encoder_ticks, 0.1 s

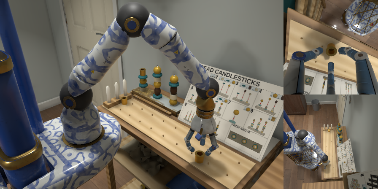R joints 55 34 10 107 -10 39 -123, 365 -328 80, -1 0 -100, 11 99 0, 48, tips 0 -32 146, 28 16 146, -27 16 147. Torso joints 502. Base. Camera -252 -702 688, 58 66 -47, 74 -67 -4
2676,2439,2166,3269,1939,2496,648,48,0,-32,146,28,16,146,-27,16,147,502,0,0,2048

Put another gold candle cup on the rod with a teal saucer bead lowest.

2674,2442,2165,3271,1938,2491,650,48,0,-32,146,28,16,146,-27,17,146,501,0,0,2048
